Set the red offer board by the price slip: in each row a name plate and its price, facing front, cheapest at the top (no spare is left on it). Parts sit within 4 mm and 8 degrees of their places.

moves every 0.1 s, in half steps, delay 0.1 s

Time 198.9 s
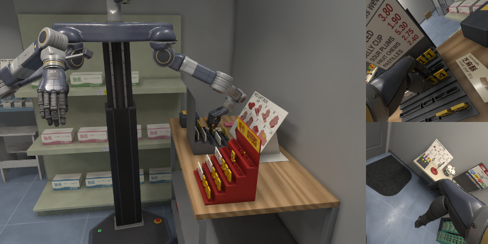C521 R409572454500600500526500403096t515488623i521606624m504606625r487607622l472604602e337559500 L544655642485599498598515514002t515463625i524445626m506446626r491460566l479461560e545576585

Lt501490496i499503497m500503497r500500498l500500498
Lt502486495i499503497m500505497r500500497l501500497
Lt501488496
Li499505498r500500497l501499497
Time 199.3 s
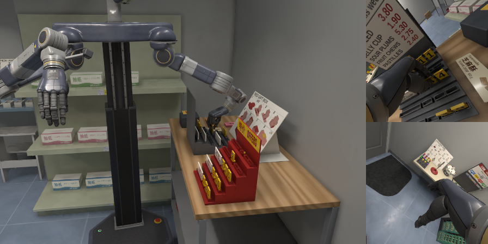C521 R409572454500600500526500403096t515488623i521606624m504606625r487607622l472604602e337560500 L544655642485599498598515514001t515461624i524445625m506446625r491460564l479461558e545576585

L498496500t501490497r500500497
L498480498500502500500l500500498e505488487
L497462494500506500500r499500497l500500498e507478471
L496452480500518500500e503480442
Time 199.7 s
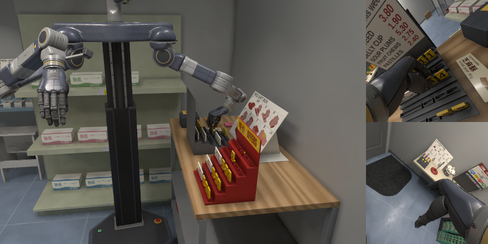C521 R409572454500600500526500403096t515488623i521606624m504606625r487607622l472604602e337560500 L544654641485599498598515514001t515461624i524445625m507446625r491460561l479460555e545575584

L495448466500532500500r500499497l500500498e490484411
L493446450502544500500e476486388
L492446440502550500500l500499498e460484375
L492448430500552500500e444486373
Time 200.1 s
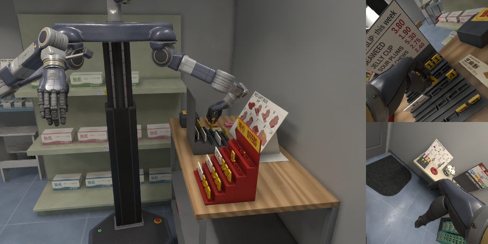C521 R409572454500600500526500403096t515488623i521606624m504606625r487607622l472604602e337559500 L543643635485599502599515492001t515461624i524445625m507446625r490459557l479460552e543571566

L491452425500554502500r499499499e426488376
L494460418500554502500e411488384
L494468412500554500500e398486393
L493474406500554500500r500498499l500499500e387484404
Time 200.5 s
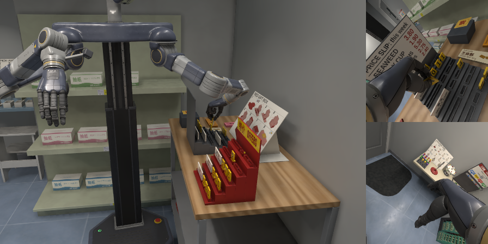C521 R409572454500600500526500403096t515488623i521606624m504606625r487607622l472604602e337559500 L542632615488599508585515449001t515461624i524445625m507446625r490459556l478459551e522567534

L495478400500556502500e378484419
L496480396500556502500e373484435
L498482394498554502500e377482451
L500484394498554502500e380480465
